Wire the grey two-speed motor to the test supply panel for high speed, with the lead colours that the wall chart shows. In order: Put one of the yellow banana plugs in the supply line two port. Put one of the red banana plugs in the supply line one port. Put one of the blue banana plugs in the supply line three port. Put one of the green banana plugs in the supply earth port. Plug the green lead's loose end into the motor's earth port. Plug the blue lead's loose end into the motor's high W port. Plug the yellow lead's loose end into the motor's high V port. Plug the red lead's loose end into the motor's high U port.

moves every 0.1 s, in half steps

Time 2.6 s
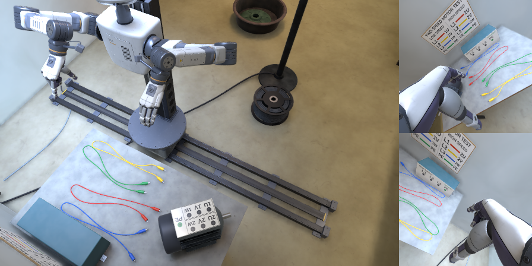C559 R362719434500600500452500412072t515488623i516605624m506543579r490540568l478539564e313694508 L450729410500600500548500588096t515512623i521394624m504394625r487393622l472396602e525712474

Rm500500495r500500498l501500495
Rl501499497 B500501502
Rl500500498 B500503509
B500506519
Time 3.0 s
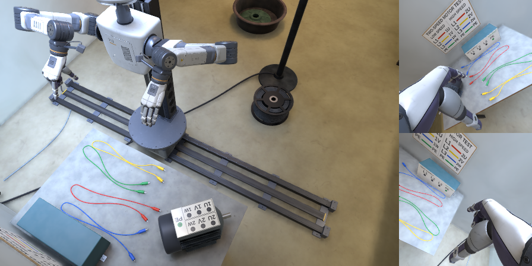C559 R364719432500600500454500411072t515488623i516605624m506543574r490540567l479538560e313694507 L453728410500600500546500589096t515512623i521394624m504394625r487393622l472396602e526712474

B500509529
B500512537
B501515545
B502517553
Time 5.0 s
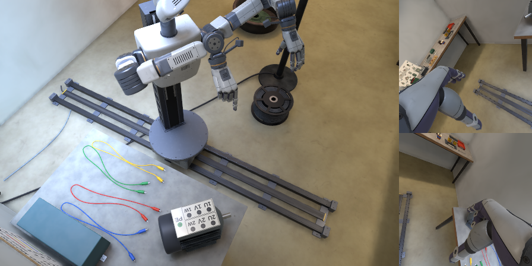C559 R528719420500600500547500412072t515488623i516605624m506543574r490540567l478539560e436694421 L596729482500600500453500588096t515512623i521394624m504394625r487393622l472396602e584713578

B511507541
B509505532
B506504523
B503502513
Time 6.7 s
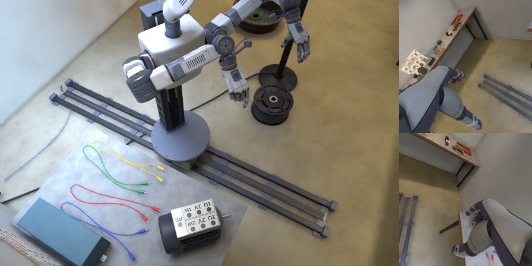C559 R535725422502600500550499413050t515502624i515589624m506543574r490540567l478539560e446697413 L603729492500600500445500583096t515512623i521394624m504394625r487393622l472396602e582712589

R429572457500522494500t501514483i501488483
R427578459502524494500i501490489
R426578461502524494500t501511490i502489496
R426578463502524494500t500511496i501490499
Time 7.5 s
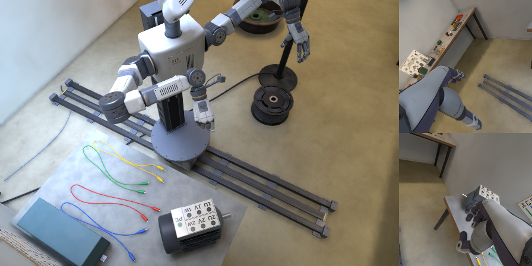C559 R507755408513599499520496402013t517527607i518567608m506543574r490540566l478539560e418713401 L603729492500600500445500583096t515512623i521394624m504394625r487393622l472396602e582713589

R423578472500524494500t500499500i500498500m500500501r500501500l501500500
R423578472500522494500m500500501
R422578474502522494500t501503501r500500501l500500501e424544502
R420578475502524494500t501505498i501495498m500500499r500500499l500500499
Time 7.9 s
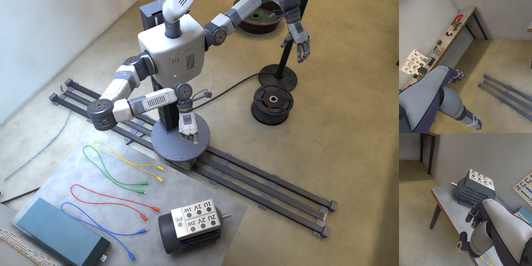C559 R492770402517599497505496400013t517526607i518565608m506543574r490540566l479539560e404722400 L603729492500600500445500583096t515512623i521394624m504394625r487393622l472396602e582713589

R420578480500524494500t500502500i500500501m500501500r500499500l500501500
R420578482500524494500i500501500l501500500
R420578482500524494500i499503501m500500501r500500501l500500501
R419578484500524492500
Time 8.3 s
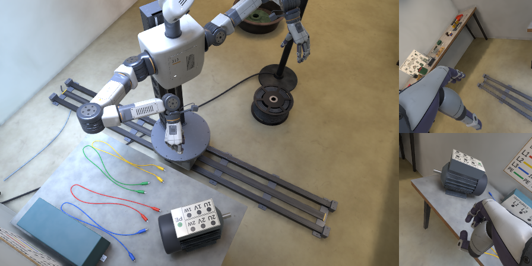C559 R476785398521598494489496401011t517529607i518565607m506544574r490540566l479539560e390732403 L603729492500600500445500583096t515512623i521394624m504394625r487393622l472396602e582712589

R419580486500524492500
R420578488500524492500
R419578490502524494500
R419578492502524494500
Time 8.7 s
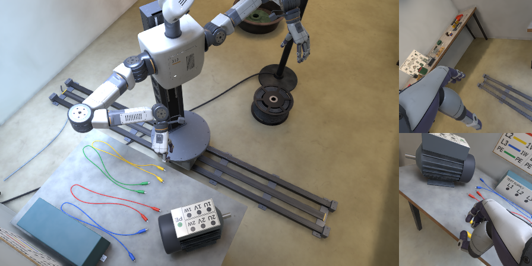C559 R461800396525596491473498404011t517528607i517565608m506543574r490540566l478539560e375741410 L603729492500600500445500583096t515512623i521394624m504394625r487393622l472396602e582712589

R418578494500522494500
R424570496500520494500
R434560497500518494500
R453544498499514496500
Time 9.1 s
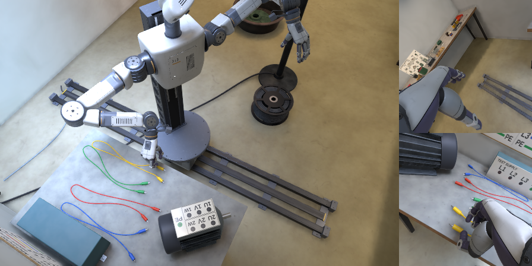C559 R446814394527595488460500409011t517528607i517565608m506543574r490540566l478539560e364745419 L603729492500600500445500583096t515512623i521394624m504394625r487393622l472396602e582712589

R471530499501510498500
R485514500
hold
hold
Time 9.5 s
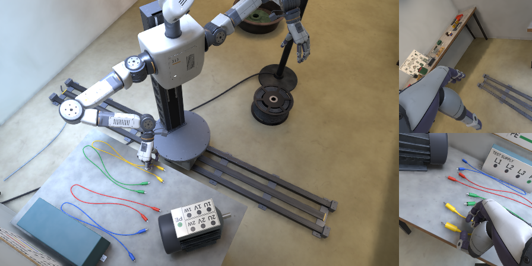C559 R442818394528595486456500410011t517528607i517565608m506543574r490540566l478539560e362746422 L603729492500600500445500583096t515512623i521394624m504394625r487393622l472396602e582712589

hold
R507506498
R512512493
R520522489500502500500e532502470
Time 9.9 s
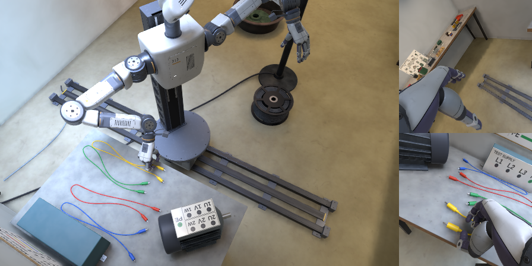C559 R444819394528595486455500410011t517528607i517565608m506543574r490540566l478539560e363746420 L603729492500600500445500583096t515512623i521394624m504394625r487393622l472396602e582712589

R524528489e540500464
R522530490500502500500e537506469
R514528494500502500500e527510479
R505526497
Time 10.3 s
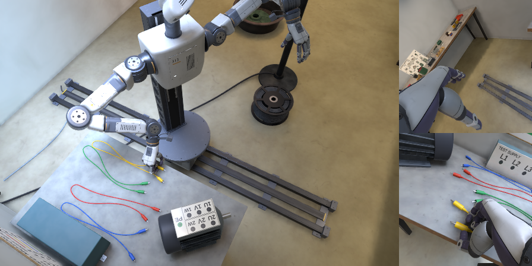C559 R448825392527595486454500411011t517528607i517565608m506543574r490540566l478539560e369747415 L603729492500600500445500583096t515512623i521394624m504394625r487393622l472396602e582712589

R502520499
R500514500
hold
hold
Rt500505500i500495500
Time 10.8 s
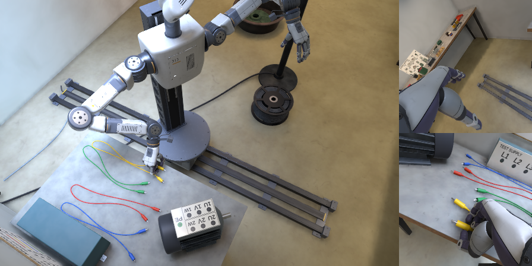C559 R448826392528595486454500411010t517529606i517565607m506543574r490540566l478539560e371748414 L603729492500600500445500583096t515512623i521394624m504394625r487393622l472396602e582712589

hold
hold
Ri501495500
hold
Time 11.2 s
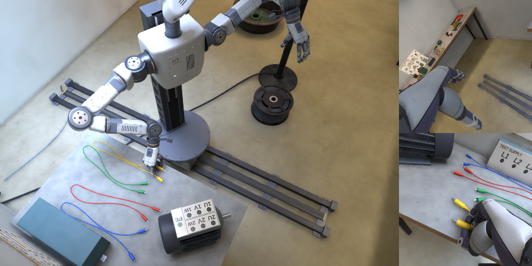C559 R448826392528595486454500411004t518533606i518561607m506543574r490540566l478539560e371748414 L603729492500600500445500583096t515512623i521394624m504394625r487393622l472396602e582712589

Rt500498500i500500501
Rt500500499i500499499m500500499r500500499l500500499
R500504500t500503498i500496498m500500497r500500497l501500497
Rt501506497i501494497
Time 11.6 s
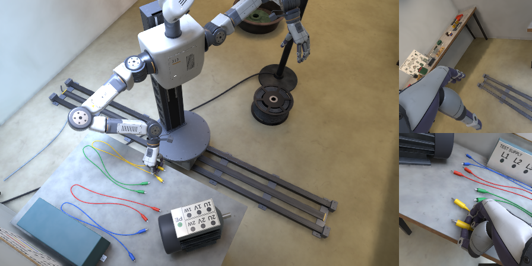C559 R448827392527595486454500411003t518533605i518559607m506543573r490540565l478539559e371748414 L603729492500600500445500583096t515512623i521394624m504394625r487393622l472396602e582712589

Ri501495498m500500497r500500497
Rt500506498i501494498m500500497r500500497l501500497
Rm500500497
Rt500506498i501493498m500500497r500500497
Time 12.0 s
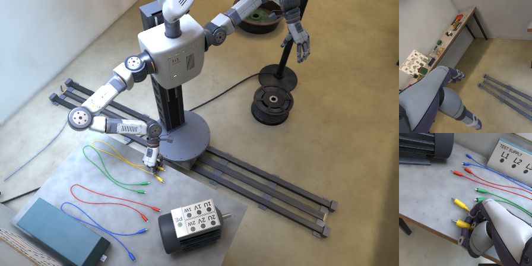C559 R448827392527595486454500411001t518534605i519558607m506543569r490540562l479539555e371748414 L603729492500600500445500583096t515512623i521394624m504394625r487393622l472396602e582712589

Rm500500497r500500497l500500498
R500500500t501511495i502489495m500500497l500500498
R499494502t502515492i503486492m500500497r500501498l500501498
R496486499500502500500i503485491m500500497r500501498
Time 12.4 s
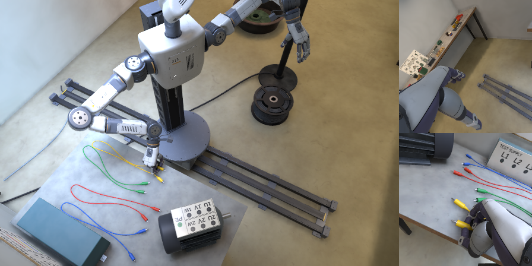C559 R448826392527595486454500411001t518535605i518558607m506543566r490540559l479540553e371748414 L603729492500600500445500583096t515512623i521394624m504394625r487393622l472396602e582712589

R489476496500506500500t501512495i502488494m500501498l500501498
R476472490500514500500t501507497i501493497m500501498r500501498
R460472481500524500500l500501499
R446478473500532500500t501507497m500501499r499501499l500501499
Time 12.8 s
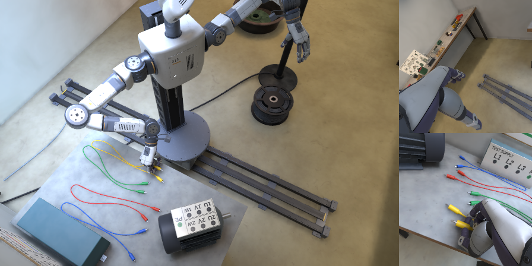C559 R443822390526595484447500415001t518535606i518558608m506544563r490541557l479541551e367747416 L603729492500600500445500583096t515512623i521394624m504394625r487393622l472396602e582712589

R435486466500540500500r499502499
R433490461500542500500
R434492457500544500500
R433490452500544500500
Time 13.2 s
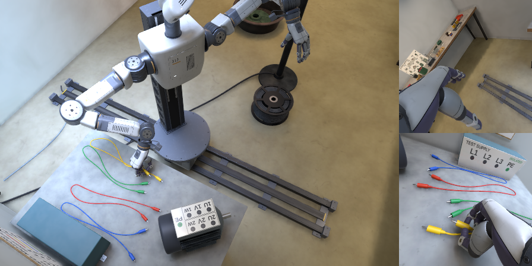C559 R430819383521595478426501433002t518534606i518558608m506545563r490543556l478542551e362746421 L603729492500600500445500583096t515512623i521394624m504394625r487393622l472396602e582712589

R436492451500544500500
R436492451499542502500
R438494450499544502500
R439492448499544502500
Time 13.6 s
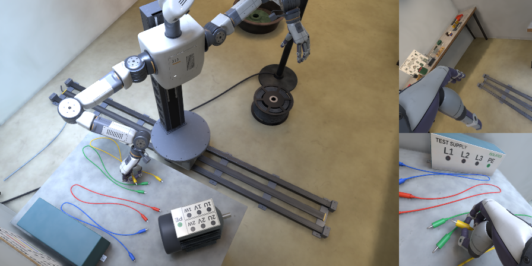C559 R418818373513595472410500457002t518534606i518558608m506545563r490543556l478542551e361745422 L603729492500600500445500583096t515512623i521394624m504394625r487393622l472396602e582712589

R441492446500544500500
R441494446500542500500
R442494445500542500500e510494486
R442494445500542500500e516492482
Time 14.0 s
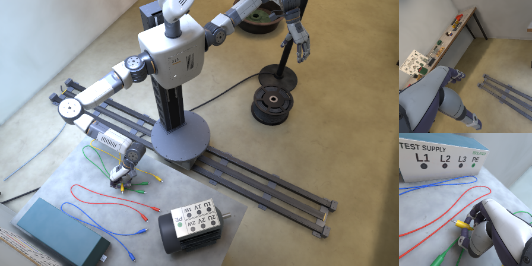C559 R406816362505595470401500484002t518534606i518558608m506545563r490543556l478542551e362745421 L603729492500600500445500583096t515512623i521394624m504394625r487393622l472396602e582712589

R444494443500542500500
R444494443500542500500
R445494441499542502500
R443494441499544502500
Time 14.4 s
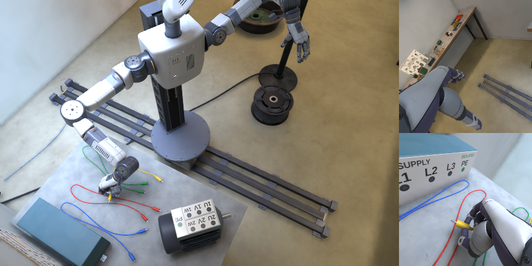C559 R394815351497595470401501513002t518534606i518558608m506545563r490543556l478542551e366744417 L603729492500600500445500583096t515512623i521394624m504394625r487393622l472396602e582712589

R445494441499544502500
R448494444500540500500
R453496448500536500500
R462496459500530500500t501508496i501492495
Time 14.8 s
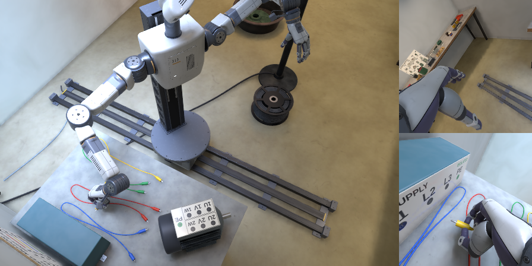C559 R384814341488595472408500539002t518534606i518558608m506545563r490543556l478542551e374744411 L603729492500600500445500583096t515512623i521394624m504394625r487393622l472396602e582712589

R473498471500522500500t501507497i501493496
R484498483499512502500
hold
hold
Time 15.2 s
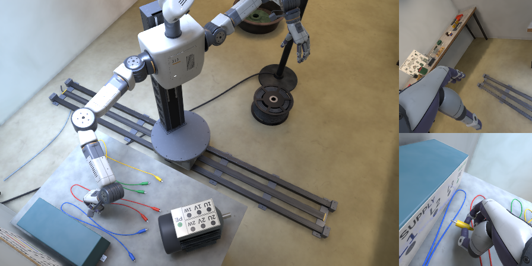C559 R380814336485595474413500549002t518534606i518558608m506545563r490543556l478542551e378745408 L603729492500600500445500583096t515512623i521394624m504394625r487393622l472396602e582712589

hold
hold
R496498493
R490498484500502500500
R487496473
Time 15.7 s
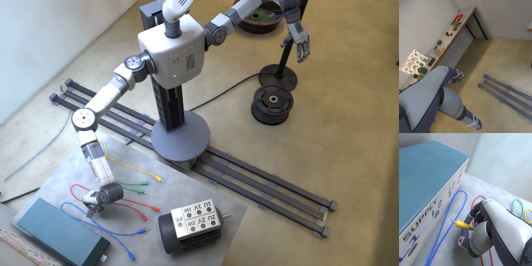C559 R379814335485595474413500549002t518534606i518558608m506545563r490543556l478542551e379745408 L603729492500600500445500583096t515512623i521394624m504394625r487393622l472396602e582712589

R485496468501502498500
R485496468
R487498475
R491500483
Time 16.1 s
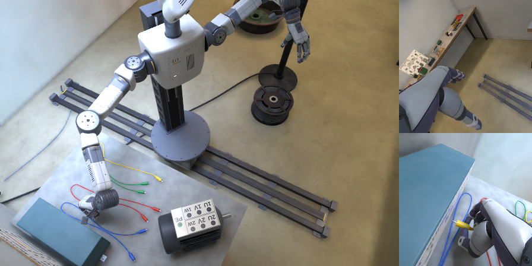C559 R377813330485596474413500550002t518534606i518558608m506545563r490543556l478542551e383746405 L603729492500600500445500583096t515512623i521394624m504394625r487393622l472396602e582712589

R494500486
R493500488
R493500488
R495500490
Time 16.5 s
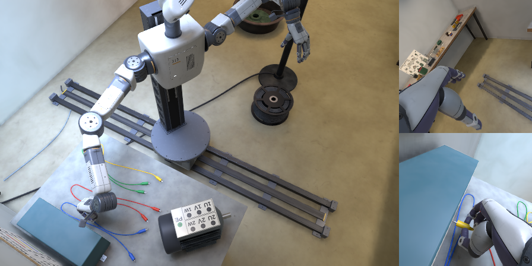C559 R375813327485596474413500550002t517534606i518558608m506545563r490543556l478542551e386747404 L603729492500600500445500583096t515512623i521394624m504394625r487393622l472396602e582712589

R494500492t502509496i502491496
Rt502511495i502490495
R497502495t503513494i503488493
Rt503514493i503487492
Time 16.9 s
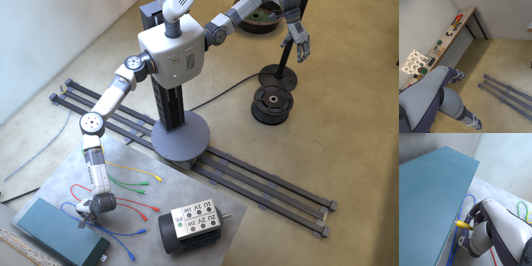C559 R375813326485595474413500550001t517535606i520558608m506545563r490543556l478542551e387747404 L603729492500600500445500583096t515512623i521394624m504394625r487393622l472396602e582712589

Rt503515492i501485490
Ri499484489
Rt503516491i503485490
Ri503485491
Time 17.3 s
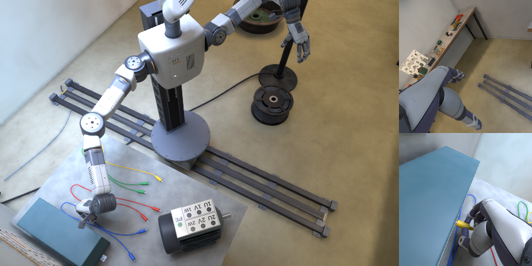C559 R375813326485595474413500550001t517536606i519558607m506545563r490543556l478542551e387747404 L603729492500600500445500583096t515512623i521394624m504394625r487393622l472396602e582712589

hold
hold
R495502494
R495502490
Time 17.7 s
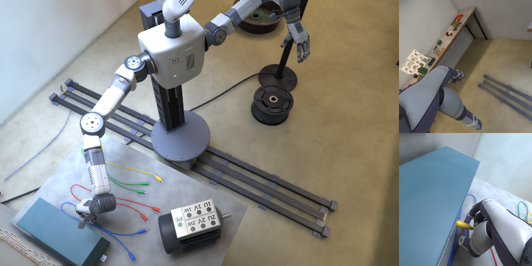C559 R374813326485595474413500550001t517536605i519558607m506545563r490543556l478542551e387747404 L603729493500600500445500583096t515512623i521394624m504394625r487393622l472396602e582712589

R492502485
R491502483
hold
hold
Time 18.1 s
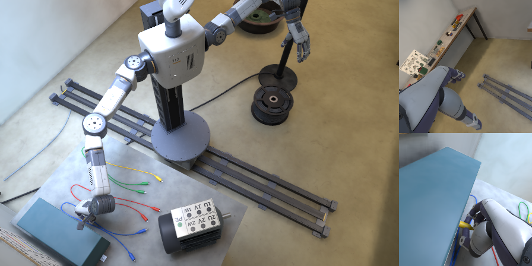C559 R374813325485595474413500550000t516536605i519558607m506545563r490543556l478542551e389748403 L603729493500600500445500583096t515512623i521394624m504394625r487393622l472396602e582712589

R495502490
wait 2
R496502493t506515492
R497502495
R499502498
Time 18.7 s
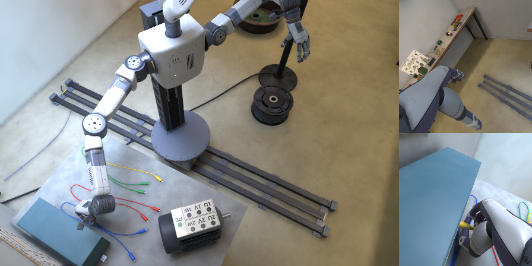C559 R374813325485595474413500550001t517536605i519558607m506545563r490543556l478542551e389748403 L603729493500600500445500583096t515512623i521394624m504394625r487393622l472396602e582712589

R498502499t503512494i502488493
R498502501t500504498i500496498
R499502502t499499500i500501500
R499500502t499497500i500503500
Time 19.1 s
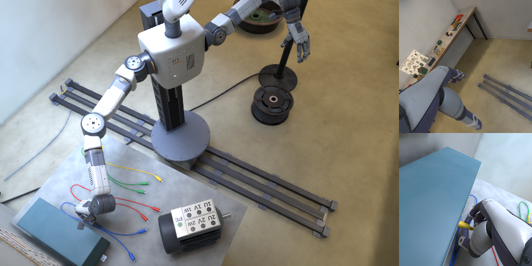C559 R374813325485595474413500550002t517534606i518559608m506545563r490543556l478542551e388747403 L603729492500600500445500583096t515512623i521394624m504394625r487393622l472396602e582712589

Rt500495501i500505500
R501490502t500494502i499506500m500499505r500500503l500499504
R505482506500498500500t500495501m500499506r500499504l500499503
R514472510500494500500t500498500m500500506r500498507l501498506
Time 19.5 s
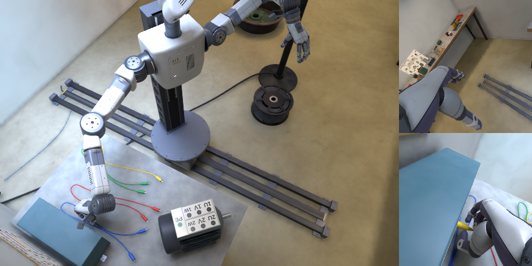C559 R374811326485595474413500549011t517528607i518565608m506544566r490542558l478541553e387746404 L603729492500600500445500583096t515512623i521394624m504394625r487393622l472396602e582712589

R521470513500488500500t501500499m500500506r500499504l500499503
R534472512500478500500m500500505r500501504
R545480512500470500500m500499504r500500502l500500502e470478516 Le501500498
R553490510500464500500i500499500m500500503r500500502
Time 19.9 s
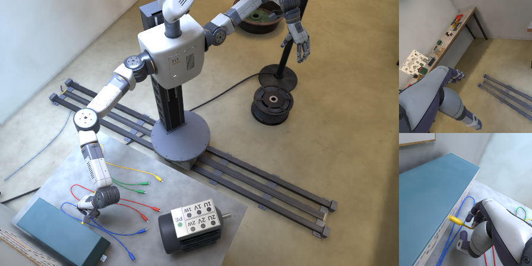C559 R380806328489595472407500538012t518528606i517566608m506544573r490542564l478540557e381743407 L603729492500600500445500583096t515512623i521394624m504394625r487393622l472396602e582712589

R558496509500460500500
R560502508500458500500m500500501r500500501l501500502
R558508507500458500500r500499501
R558512507500458500500
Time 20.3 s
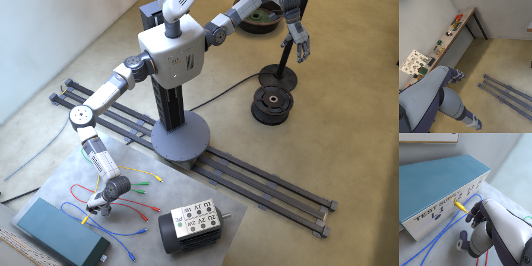C559 R392806329496595470401500511011t518528606i518565608m506544574r490541565l479539559e377741409 L603729492500600500445500583096t515512623i521394624m504394625r487393622l472396602e582713589

R558514509500458500500r500499501
R560518510500456500500
R560520508501456498500
R560522508501456498500
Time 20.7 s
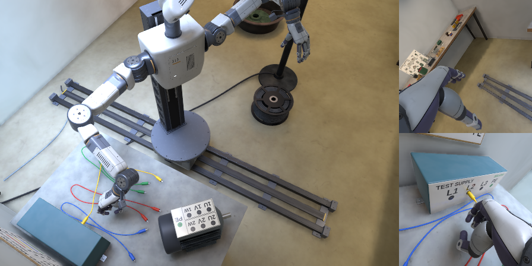C559 R404810331505595470402500482011t518528606i518565608m506543574r490540566l479539560e375742411 L603729492500600500445500583096t515512623i521394624m504394625r487393622l472396602e582713589

R558522507500456500500
R558524507498456499500
R560522508498456499500
R560522508501456498500
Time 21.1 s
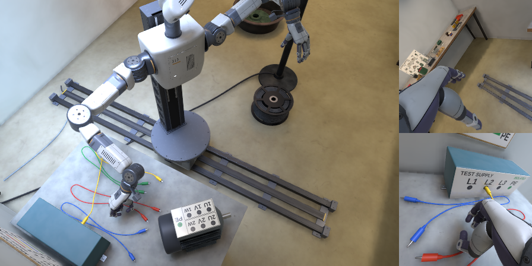C559 R416814332514595473411500455011t518528606i518565608m506543574r490540566l479539560e374743411 L603729492500600500445500583096t515512623i521394624m504394625r487393622l472396602e582713589

R558520507500456500500
R552518508500460500500
R546514506498466499500
R534508504501474498500
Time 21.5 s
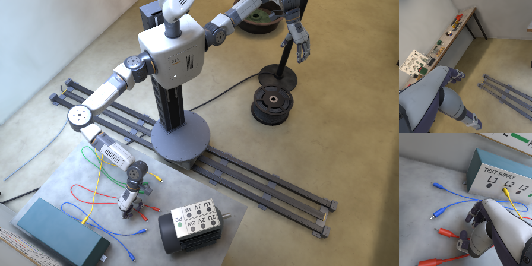C559 R427818334520595477426500432011t518528606i518565608m506543574r490540566l479539560e374744411 L603729492500600500445500583096t515512623i521394624m504394625r487393622l472396602e582713589

R522506503501484498500
R510502501500492500500
hold
hold
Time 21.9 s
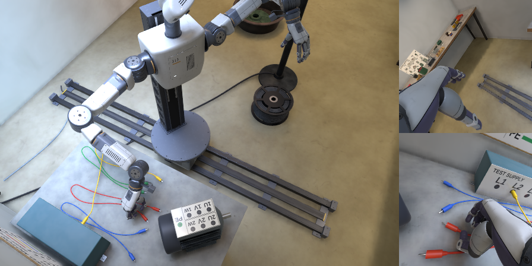C559 R430818334522595479432500427011t518528606i518565608m506543574r490540566l479539560e374744411 L603729492500600500445500583096t515512623i521394624m504394625r487393622l472396602e582713589

R500500500
hold
R502502499
R506508494500502500500e511494491
R512516489
R518524482500504500500
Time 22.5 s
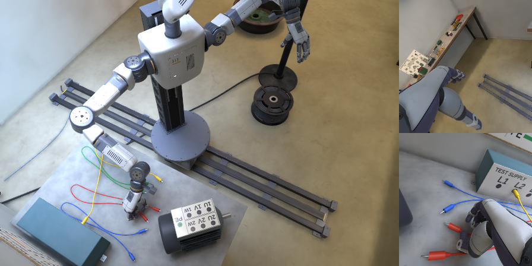C559 R431820333522595479431500428011t518528606i518565608m506543574r490540566l479539560e376744410 L603729492500600500445500583096t515512623i521394624m504394625r487393622l472396602e582713589

R520528483500504500500
R514528488
R508526494500502500500
R502522499
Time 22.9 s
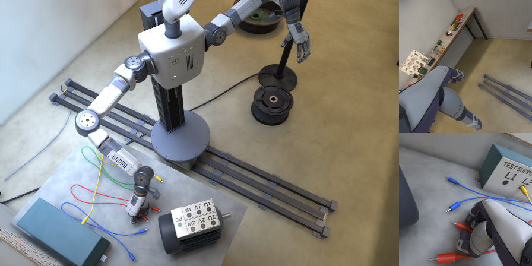C559 R434826331522595478430500429011t518528606i518565608m506543574r490540566l479539560e381746407 L603729492500600500445500583096t515512623i521394624m504394625r487393622l472396602e582713589

R500516500
hold
R500506500
hold
Rt500505500i501495500
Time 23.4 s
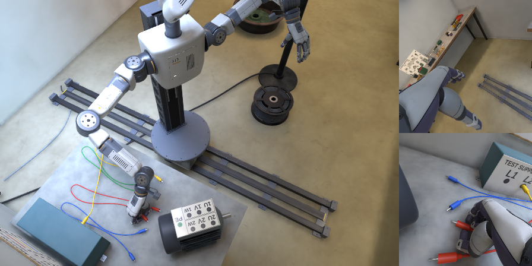C559 R434826331522595478429500429010t518529606i518565608m506543574r490540566l479539560e382746406 L603729493500600500445500583096t515512623i521394624m504394625r487393622l472396602e582713589

hold
hold
Ri500495501
hold
Rt499497500i499500500
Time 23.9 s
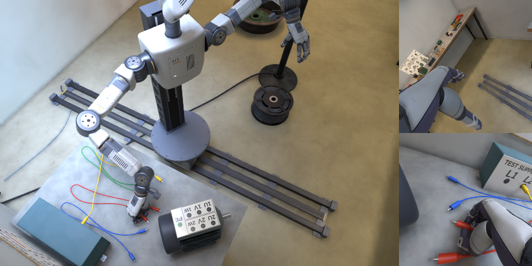C559 R434826331522595478429500429003t518533606i518559608m506543574r490540566l479539560e382746406 L603729492500600500445500583096t515512623i521394624m504394625r487393622l472396602e582713589

Rt500501499i500498498m500500499r500500499l500500499
Rt500505498i501496497m500500497r500500497l500500497
Rt500507497i501494497l501500497
Ri501495498m500500497r500500497
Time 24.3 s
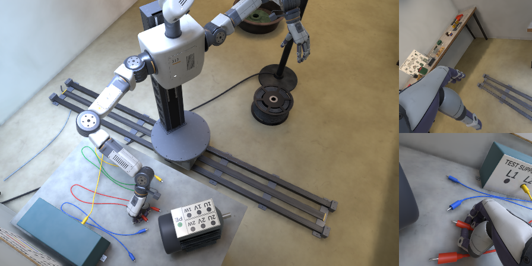C559 R434827331522595478430500429002t518534605i519558607m506544572r490540564l479539557e382746406 L603729492500600500445500583096t515512623i521394624m504394625r487393622l472396602e582713589

Rt500507498i501493498m500500497r500500497l501501498
Rm500500497l501500498
Rm500500497r500500497l500500498
Rm500500497r500500497l500500498
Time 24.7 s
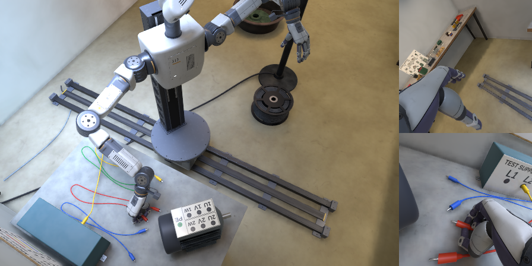C559 R434827331522595478429500429002t518534606i518558607m506544568r490540561l479540555e382746406 L603729492500600500445500583096t515512623i521394624m504394625r487393622l472396602e582713589

hold
Rt501508496i502492496m500500497r500501498l500501498
R500500500t502513493i503487493
R498492499t502515492i503486491m500501498l500501498
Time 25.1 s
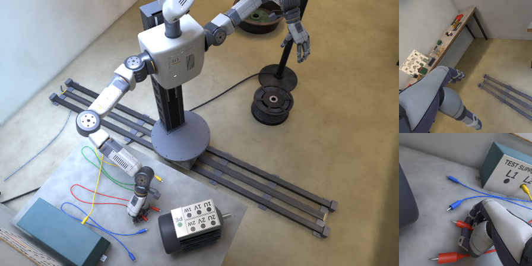C559 R434826331522595478429500429001t518535605i518557607m506544565r490541558l478541552e382746406 L603729492500600500445500583096t515512623i521394624m504394625r487393622l472396602e582713589

R494482498500504500500t502516492i503484491m500501498r500501499
R490472499500510500500t501512494i502488494r500501498
R481472500500520500500t500507497i501493497m500501498l500501499
R471476498500530500500r499501499
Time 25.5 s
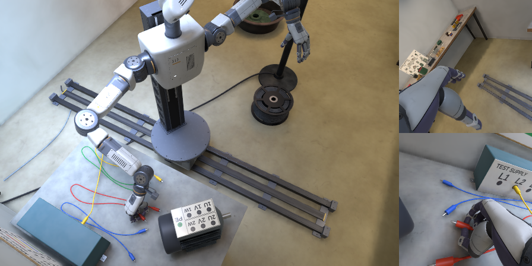C559 R431822331520595476424500436002t518534606i519557608m506545563r490541556l478542551e381745407 L603729492500600500445500583096t515512623i521394624m504394625r487393622l472396602e582713589

R464484495500538500500t501507497r499502499
R460488494500542500500
R457490495500544500500
R457492497500544500500
